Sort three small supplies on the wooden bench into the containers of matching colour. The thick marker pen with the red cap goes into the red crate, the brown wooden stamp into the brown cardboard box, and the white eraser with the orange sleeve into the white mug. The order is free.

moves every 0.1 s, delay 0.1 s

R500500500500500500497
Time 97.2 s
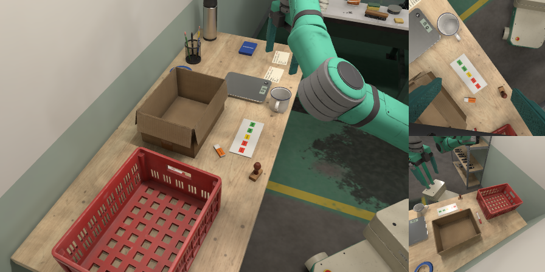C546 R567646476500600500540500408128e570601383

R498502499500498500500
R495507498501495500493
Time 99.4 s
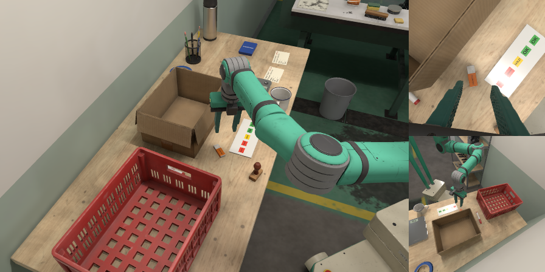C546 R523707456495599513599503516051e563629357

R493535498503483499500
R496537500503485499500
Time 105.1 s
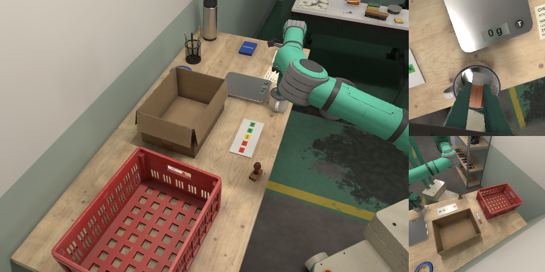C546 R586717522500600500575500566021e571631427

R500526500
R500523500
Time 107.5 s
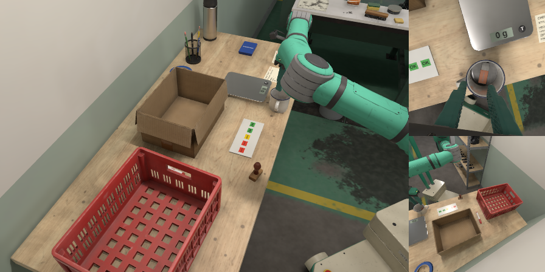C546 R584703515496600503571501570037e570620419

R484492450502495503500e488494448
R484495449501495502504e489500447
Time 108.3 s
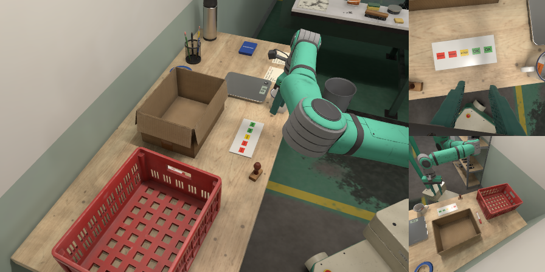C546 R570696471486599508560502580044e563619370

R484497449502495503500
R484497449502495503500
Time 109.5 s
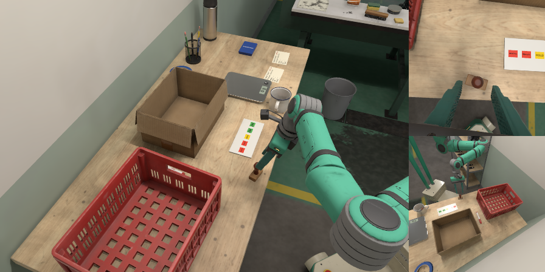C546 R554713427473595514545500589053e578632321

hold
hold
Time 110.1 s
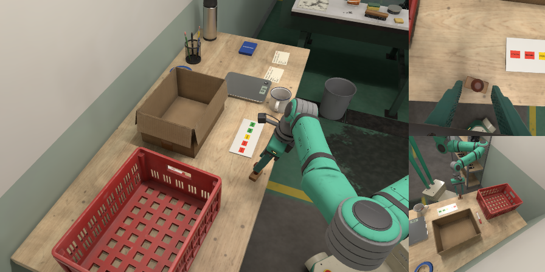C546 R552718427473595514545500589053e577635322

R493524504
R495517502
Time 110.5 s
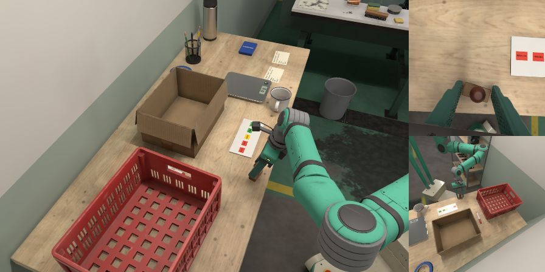C546 R550727429473595514545500589053e575642324

hold
hold
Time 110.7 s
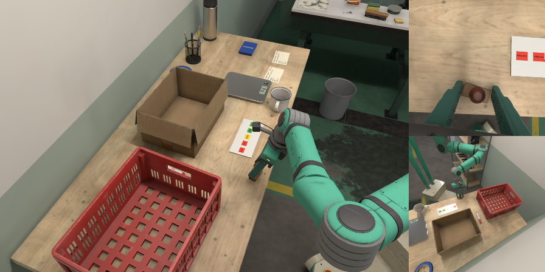C546 R550728429472595514545500589053e574642324

R500500500500500500460
R500500500500500500460
R500500500500500500460
hold
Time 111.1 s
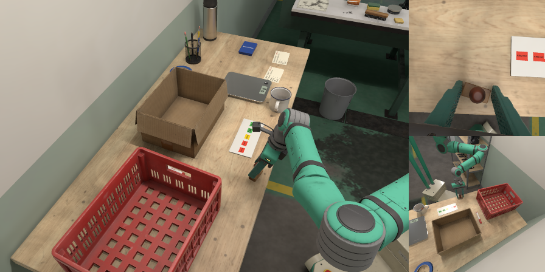C546 R550728429472595514545500589053e575642324

R500500500500500500460
R500500500500500500475
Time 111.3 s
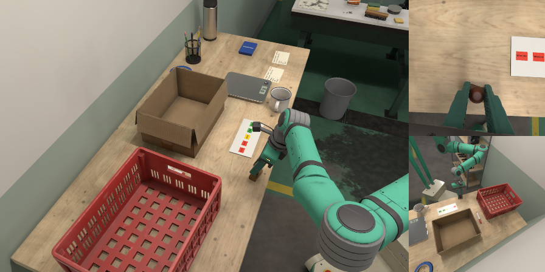C546 R550728429472595514545500589025e574642324

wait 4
R500492500
R499482500
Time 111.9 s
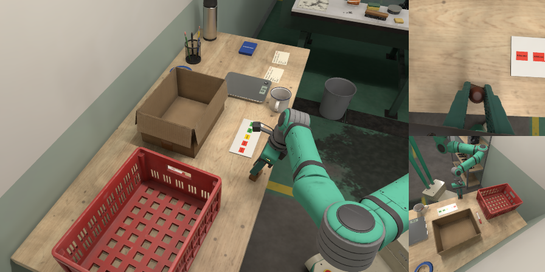C546 R550728429472595514545500589024e574642324

R498469501
R497459502
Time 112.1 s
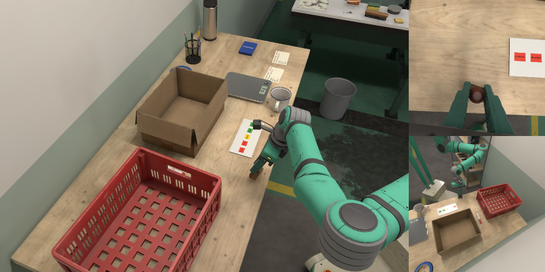C546 R550724429472595514545500589024e575640324

R494452505
R489450510
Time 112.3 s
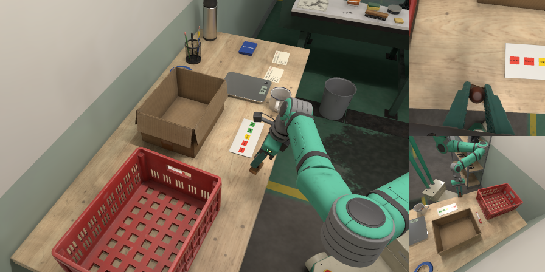C546 R549715429472595514545500589024e576634324

R482452515500499499500
R477457520
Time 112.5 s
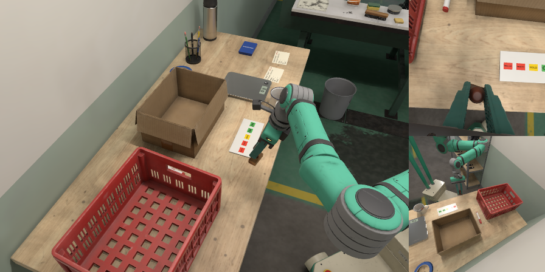C546 R547704431472595514545500589024e576628325

R472463524
R468467528500500501500
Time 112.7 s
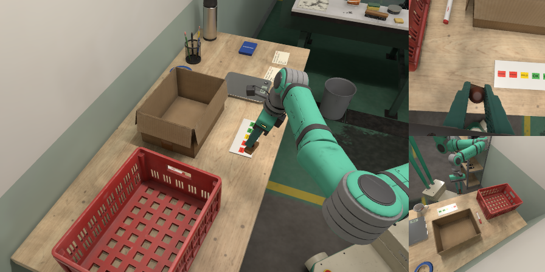C546 R542695435473595514544500590024e575623330

R464473530
R463478532
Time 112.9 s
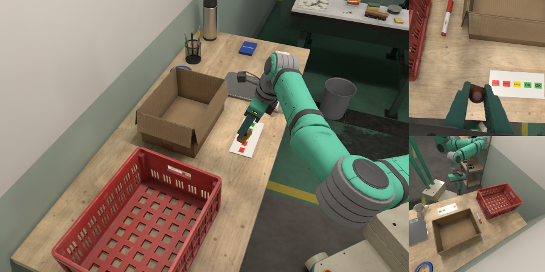C546 R535687441473595514544500590024e572620337

R461484533
R460487534500499501500
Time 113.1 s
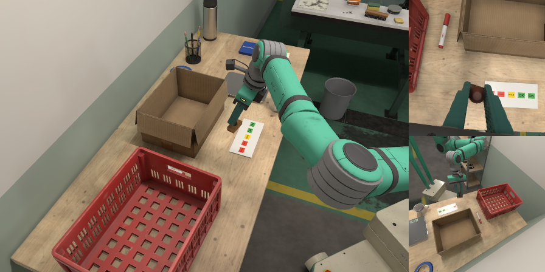C546 R527683448473595513544500590024e569619345

R459491535
R459494535
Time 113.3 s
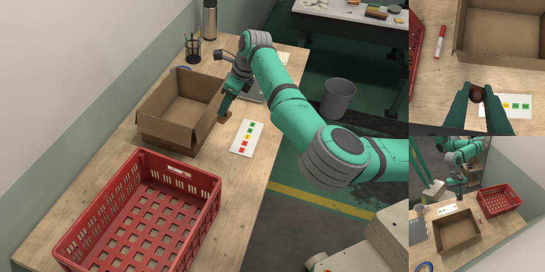C546 R518680456474596513544500590024e567618354

R459498535
R459502534
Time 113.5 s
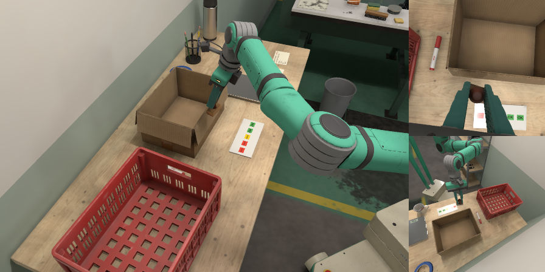C546 R509678463474596513544500590024e564619365

R459510534501499502500
R460517533
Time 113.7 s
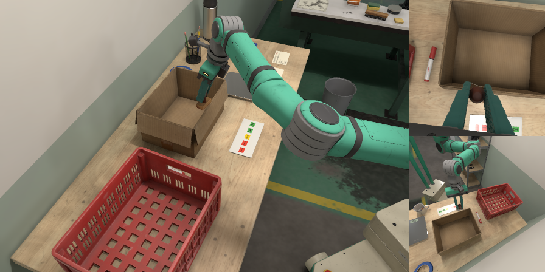C546 R501678471474596513544500590024e562621376

R464525530500499502500
R468533527
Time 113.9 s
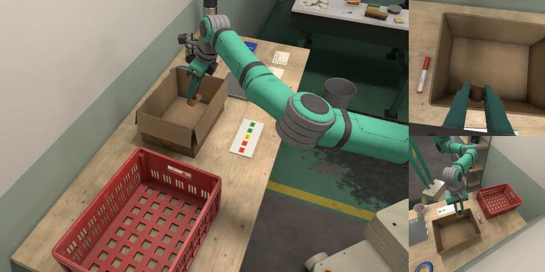C546 R492682478473595514543499590024e562625387

R473541522
R478547517
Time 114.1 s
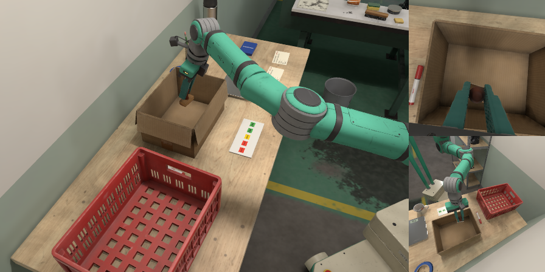C546 R485688484473595513543499591024e562630397

R484551511
R489553508500499501500
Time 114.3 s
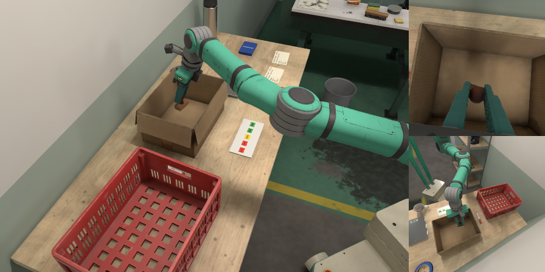C546 R480698488473595513542500591024e562636405

R494552505
R497547502
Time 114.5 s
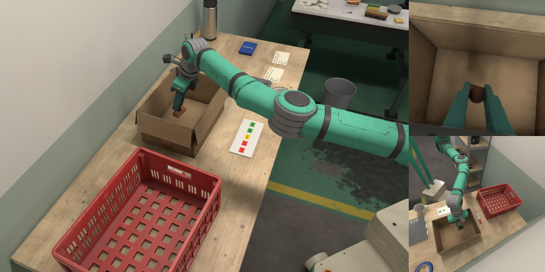C546 R478709490473595513542500591024e562643409

R499535500
R500522500
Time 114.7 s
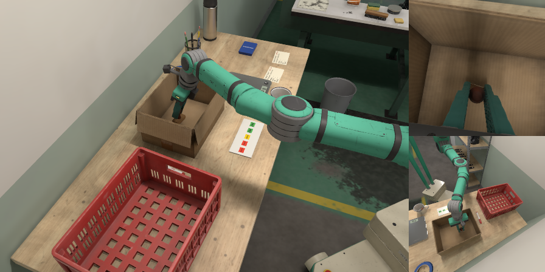C546 R477720491472595513542500591024e562648410

R500510500
R500503499
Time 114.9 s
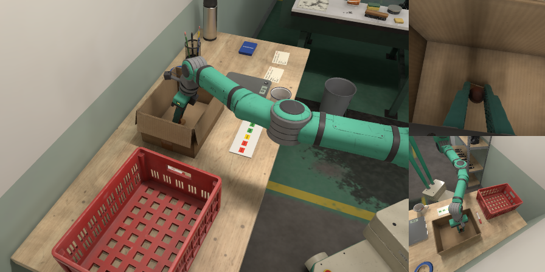C546 R477725491472595513542500591024e562651410

hold
hold
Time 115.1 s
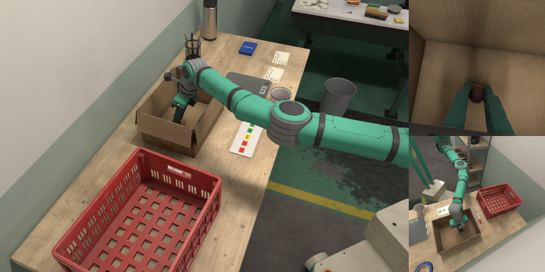C546 R477726491472595513542500591024e562652410

R500500500500500500518
hold
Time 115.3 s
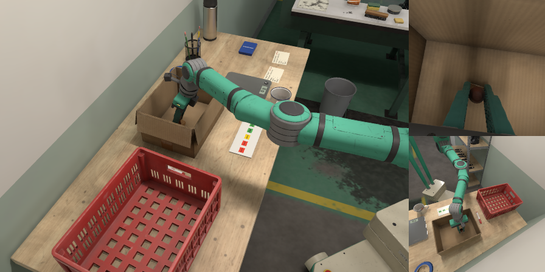C546 R477726491472595513542500591024e562652410

hold
hold
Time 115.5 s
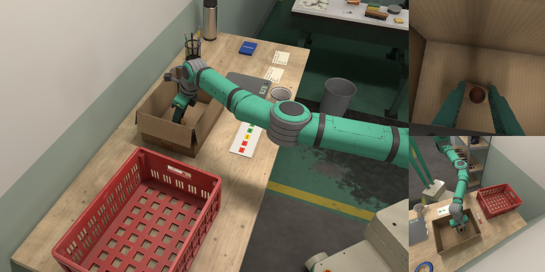C546 R477726491472595513542500591042e562652410

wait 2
R500491500
R500481500
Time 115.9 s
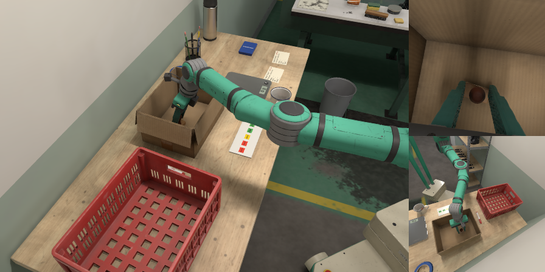C546 R477726490472595513542500591042e562652410

R500469500
R500459499
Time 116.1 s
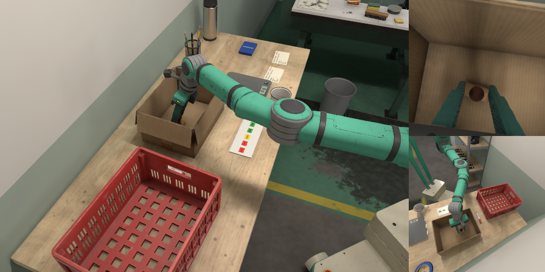C546 R477720491472595513542500591042e562650410

R501451494500500502500
R502449488500500503500
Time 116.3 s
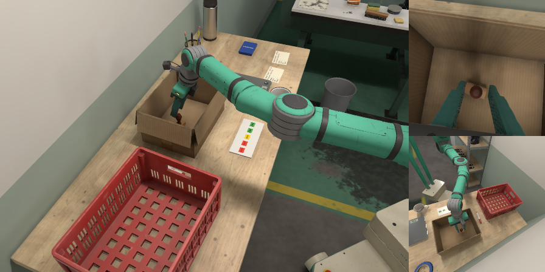C546 R477711490471595513542500591042e562645409

R504453475500499503500
R507460465500499503497
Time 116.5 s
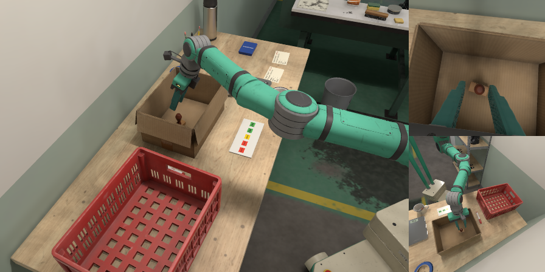C546 R478700487468594513542501591042e562638404

R509468456500500503500
R511474453500500503500
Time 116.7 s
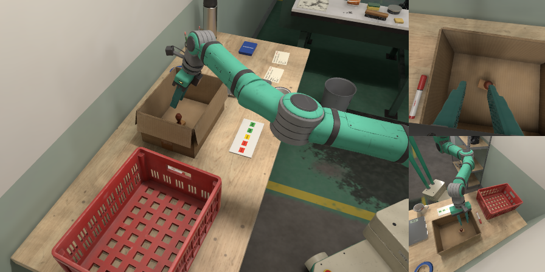C546 R480691478465593513541503591039e561632394

R511480449501500503500e503486438
R512484447501500503500e506490439
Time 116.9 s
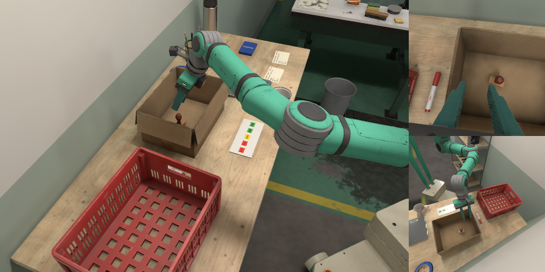C546 R482686468462592513541504591039e561627381

R511491445500499504500
R511499447500499505500
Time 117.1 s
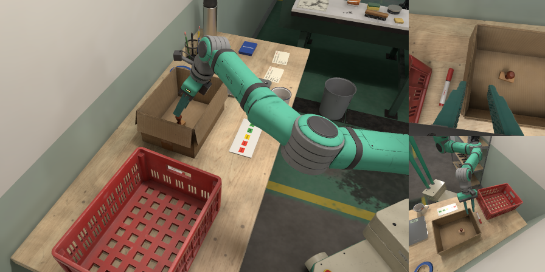C546 R485683456459590513540505591039e562625367

R510514450500499505500
R509526455500500505500
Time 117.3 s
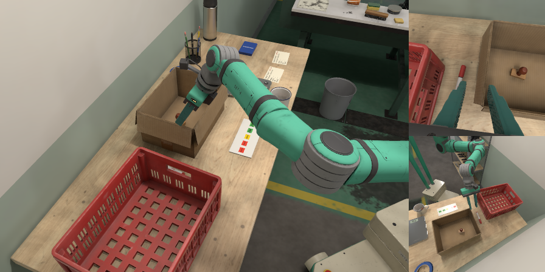C546 R487684445455588513539506592039e565623354

R507538464500500505500
R505546474500499505500
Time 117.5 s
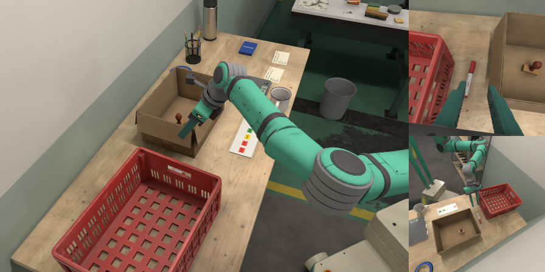C546 R489690436451586513539508592039e568625343

R503552484500499504500
R501553490501500504500
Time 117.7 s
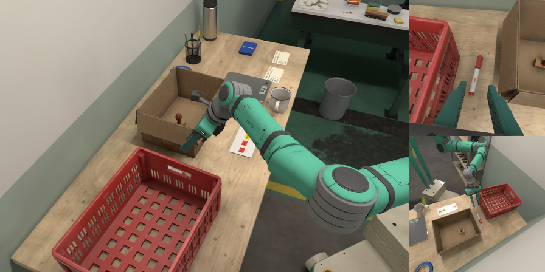C546 R490701431448585513538509592039e570630336

R497551495500500503500
R493546499500500502500
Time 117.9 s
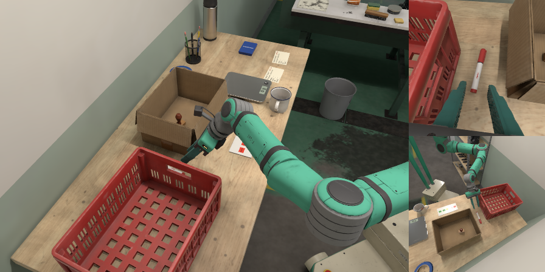C546 R490713429446583513538510592039e570636334

R491533503
R490520501
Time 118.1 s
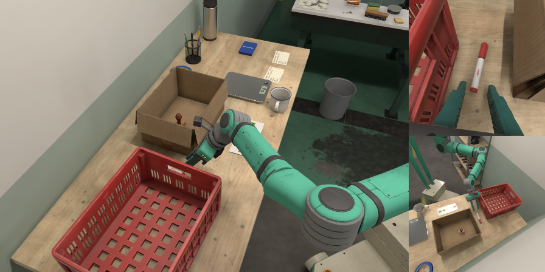C546 R488722429445583513538510592039e569643334

R494509502
hold
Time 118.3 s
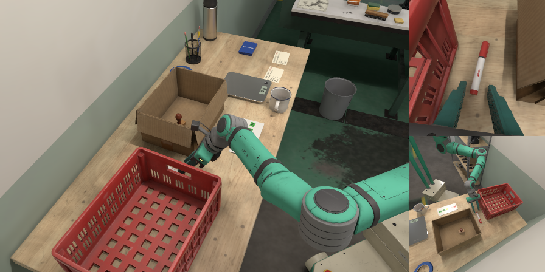C546 R486726430445582513538510592039e568646335

hold
hold
R497503500
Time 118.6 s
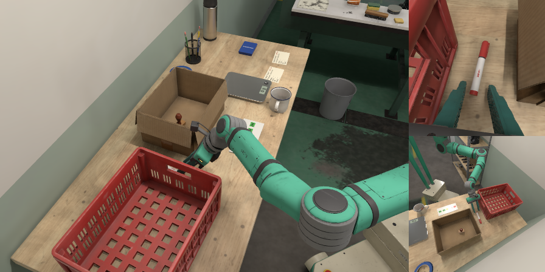C546 R486726430445582513538510592039e568647336

R494507501
R491512502
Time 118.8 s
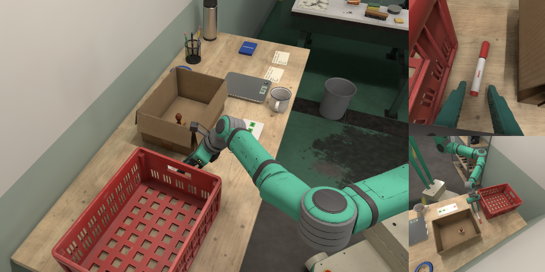C546 R485727430445582513538510592039e568647336

R489514503
R490513502
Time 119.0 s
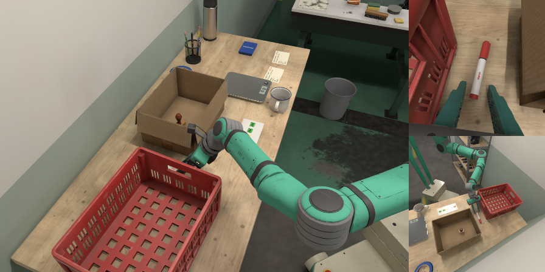C546 R483730430445583513538510592039e567649337

R493510501
hold
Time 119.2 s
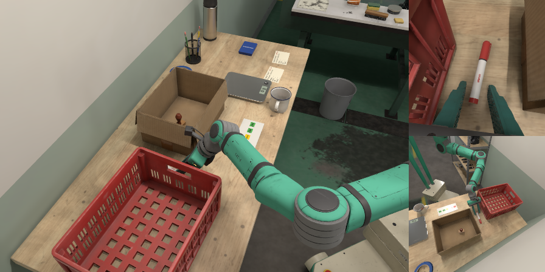C546 R481732431445583513538510592039e566651339

R499501501
R500500500
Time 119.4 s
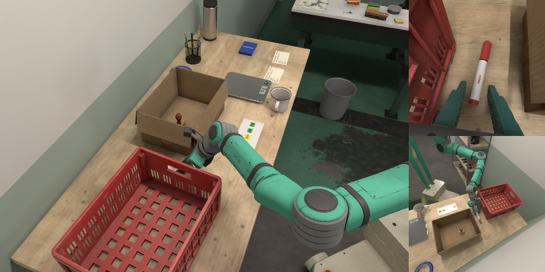C546 R480733431445582513538510592039e566652339

hold
R500500500500500500460
hold
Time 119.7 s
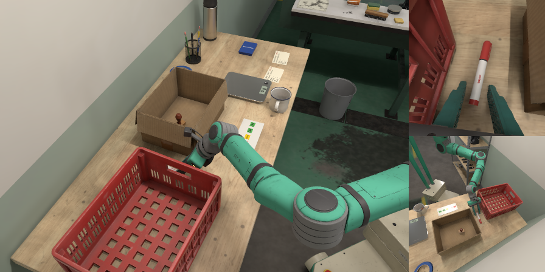C546 R481733431445582513538510592039e566652339

hold
hold
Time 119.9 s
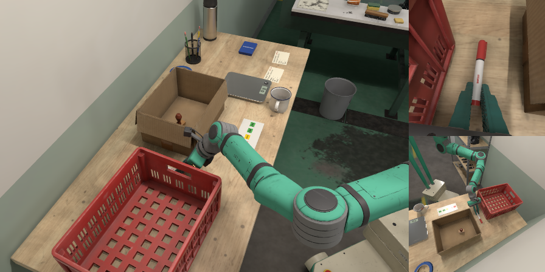C546 R481733431445582513538510592015e566652340

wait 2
R500492500
R500482500
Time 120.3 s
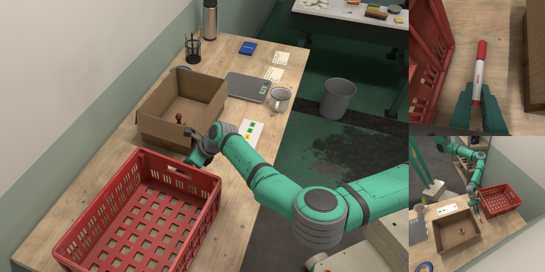C546 R481733431445582513538510592015e566652340

R502468500500499500500
R503458502500498500500e501472499
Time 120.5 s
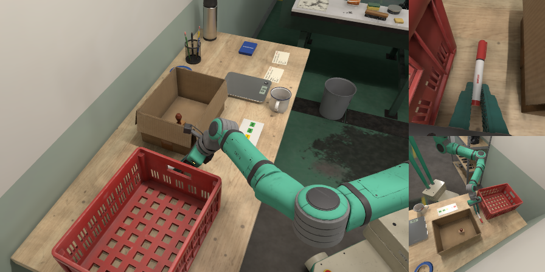C546 R481728431445582513537510592015e566650339

R503450502500497500500e502467501
R503447502500496499500e502467502
